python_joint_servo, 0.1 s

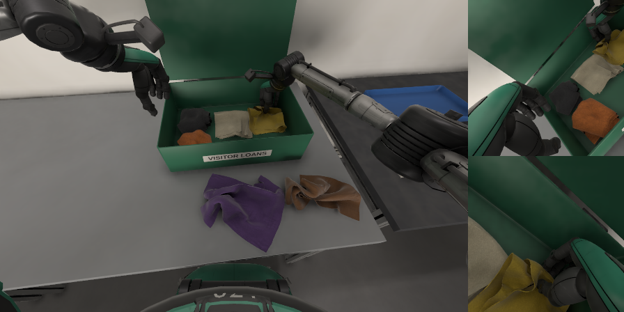R joints 78 19 -72 53 56 -60 26, 689 -119 25, -14 -1 -99, 98 14 -14, 3, tips 15 40 123, 21 57 125, 4 58 125, -13 56 122, -28 58 109. L joints 115 65 -96 127 71 -72 56, 478 172 220, 0 1 -100, -99 15 0, 43, tips 15 -18 125, 21 -76 126, 4 -76 126, -13 -77 122, -28 -79 109. Torso joints 231. Base. Head 0 46. Camera 139 0 473, 59 0 -81, 0 -100 0
right.servo_j([1.360, 0.338, -1.255, 0.922, 0.982, -1.055, 0.461])
right.gripper.move(0.003)
right.move_thumb(0.015, 0.040, 0.123)
right.move_index(0.021, 0.057, 0.125)
right.move_middle(0.004, 0.058, 0.125)
right.move_ring(-0.013, 0.056, 0.122)
right.move_little(-0.028, 0.058, 0.109)
left.servo_j([2.014, 1.139, -1.681, 2.209, 1.236, -1.249, 0.985])
left.gripper.move(0.043)
left.move_thumb(0.015, -0.018, 0.125)
left.move_index(0.021, -0.076, 0.126)
left.move_middle(0.004, -0.076, 0.126)
left.move_ring(-0.013, -0.077, 0.122)
left.move_little(-0.028, -0.079, 0.109)
torso.move(0.231)
base.move(0.000, 0.000, 0.000)
head.move(0.001, 0.798)

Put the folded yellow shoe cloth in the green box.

right.servo_j([1.352, 0.366, -1.269, 0.972, 0.955, -1.016, 0.502])
right.gripper.move(0.016)
right.move_thumb(0.015, 0.029, 0.124)
right.move_index(0.021, 0.064, 0.126)
right.move_middle(0.004, 0.064, 0.125)
right.move_ring(-0.013, 0.064, 0.122)
right.move_little(-0.028, 0.064, 0.109)
left.move_middle(0.004, -0.075, 0.126)
left.move_little(-0.028, -0.078, 0.109)
head.move(0.001, 0.796)
